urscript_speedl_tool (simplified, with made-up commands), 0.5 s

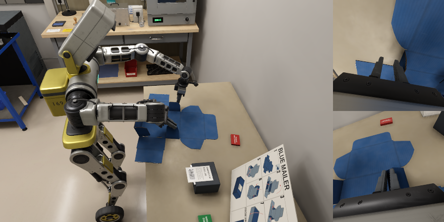R 46 888 835, 75 66 -8, -9 -1 -100, 10. L 79 882 1067, -17 98 2, -9 0 -100, 29. Base. Camera 945, 0 68 73, 100 0 0

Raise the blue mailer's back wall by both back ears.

right: speedl(in_tool([0.000, 0.000, 0.000, 0.00, 0.01, 0.01]), a=5)
right: rq_move(209)
left: speedl(in_tool([0.000, 0.001, 0.007, 0.00, 0.01, 0.00]), a=5)
left: rq_move(255)
set_base([0.000, 0.000, 0.000])
